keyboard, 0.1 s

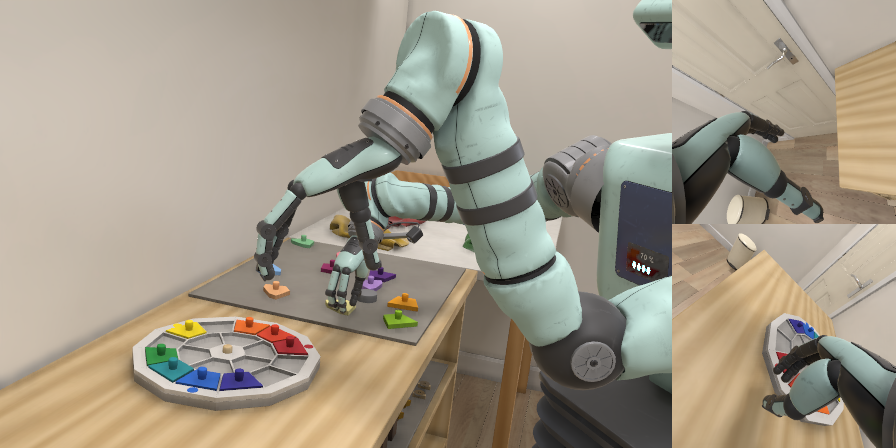R 51 418 1118, -2 100 0, -61 -1 -79, 26, tips 12 20 104, 20 59 106, 5 58 105. L 0 177 569, 0 100 0, 94 0 35, 81, tips 13 10 103, 18 -89 104, 3 -89 105. Base. Camera 504, 2 24 97, 100 -8 0

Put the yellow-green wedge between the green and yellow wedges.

R> d21 f1 w18 q4
